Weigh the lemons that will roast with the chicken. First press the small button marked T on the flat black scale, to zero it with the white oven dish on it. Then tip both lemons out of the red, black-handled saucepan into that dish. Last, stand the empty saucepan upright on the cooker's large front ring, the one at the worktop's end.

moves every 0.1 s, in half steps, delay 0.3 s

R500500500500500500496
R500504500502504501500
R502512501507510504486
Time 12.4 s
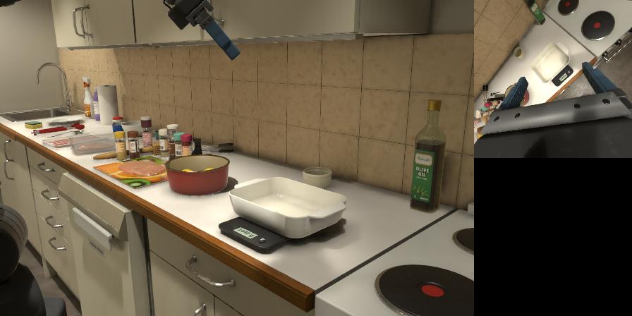C515 R493507453562575524516518403110

R504526502515518506500
R505540503524528510479
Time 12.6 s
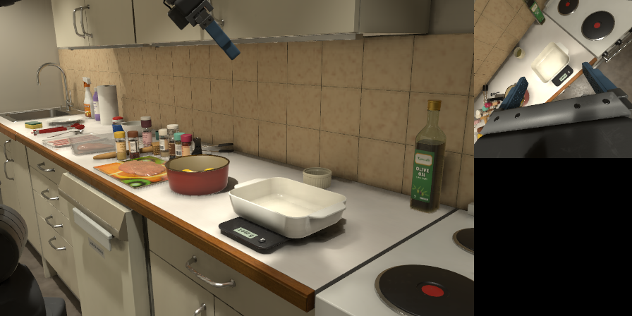C515 R493507453562575524516518403110

R505554503531540514500
R507566504536550517485
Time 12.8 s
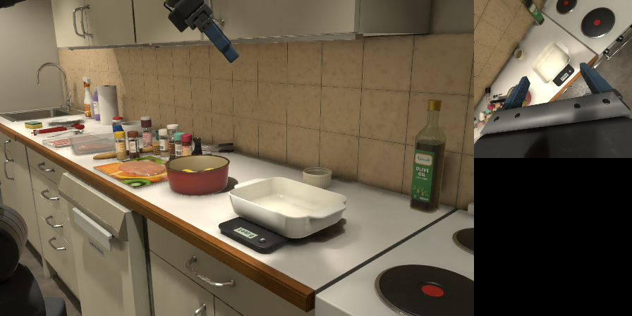C515 R493509453562575524511522403096

R507570504540554519500
R509572505540554519485
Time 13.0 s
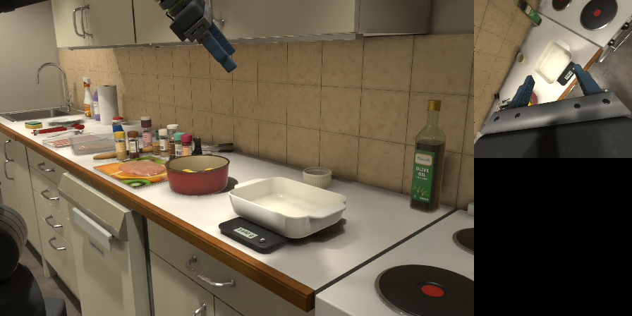C515 R493512453561575524502529404081

R509572505541554517500
R509574505541554517485
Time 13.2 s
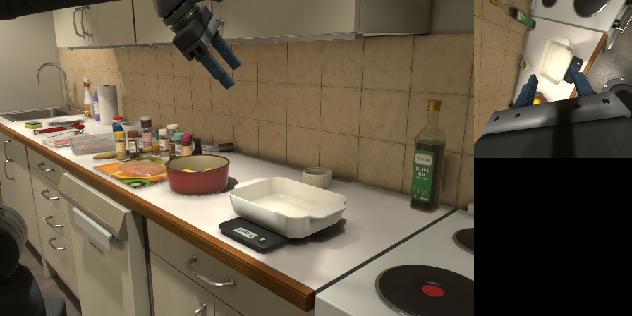C515 R494521454560576523477544413066

R507572504541554517500
R509574505540556519485
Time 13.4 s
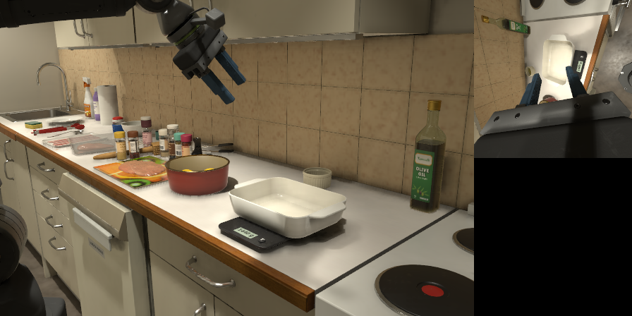C515 R495529454560577522457554427051

R507570504538556518500
R509572505539556516488
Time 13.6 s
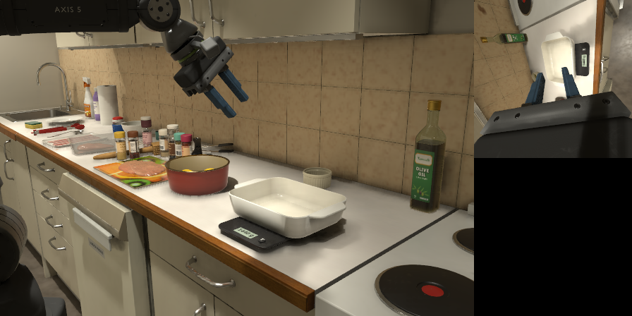C515 R496537455559578522440560447036

R509572505539556516500
R509572505539556516492
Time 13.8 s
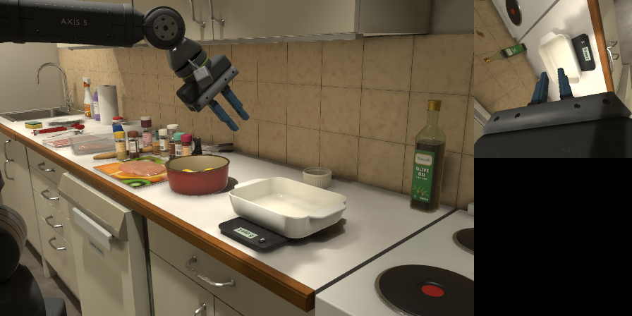C515 R497545455558579521427562470021

R507574504541558517500
R507570504539556516500
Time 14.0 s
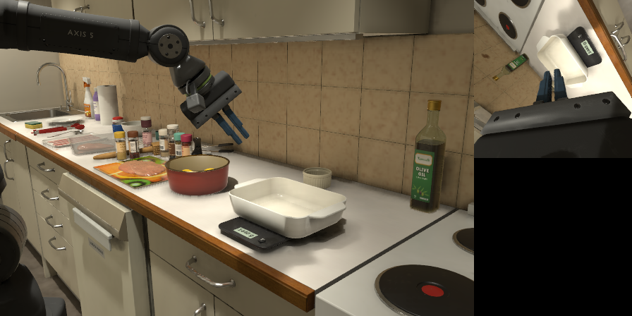C515 R498553456558579520420560495008

R509572505536556517500
R509576505538556518500
